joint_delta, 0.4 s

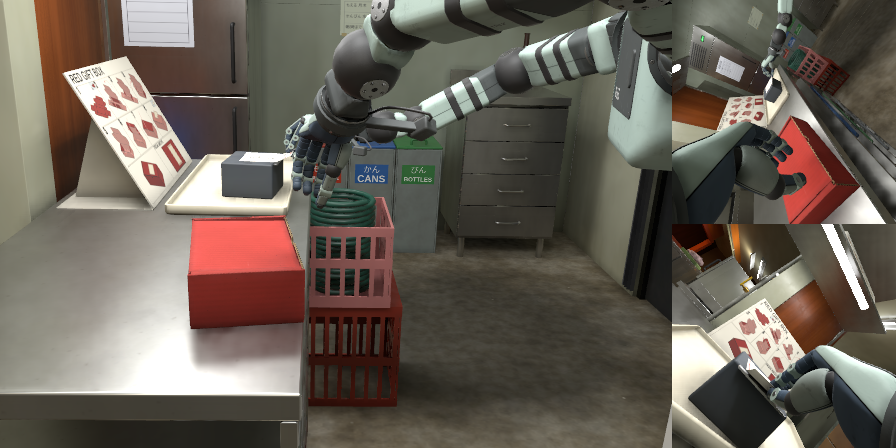R joints 68 52 80 67 -23 9 -91, 714 -350 951, 71 7 -70, 70 9 71, 0, tips 13 31 104, 17 41 105, 3 44 105, -10 40 102. L joints 128 61 46 113 30 -10 -101, 505 214 1023, 22 2 -97, -45 89 -9, 27, tips 13 -20 104, 18 -59 106, 3 -59 105, -11 -60 102. Torso joints 777. Base. Camera 305 986 1244, 21 -93 -31, -97 -23 2

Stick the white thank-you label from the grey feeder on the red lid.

R493556528588441515457500t500506498i500498499m500498499r500499500 L499499500498499499500501t500500500i500500500m500500500r500500500 B500500500
